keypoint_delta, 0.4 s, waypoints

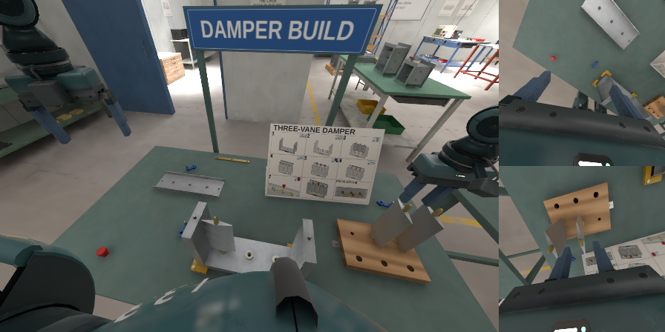R 416 338 253, 0 100 1, -98 0 20, 40. L -338 191 319, 0 100 0, 97 0 25, 110. Base. Head 11 42. Camera 574, 0 67 74, 100 0 0

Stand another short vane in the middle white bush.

R500570500497501501505501498 L500500500 B500500500
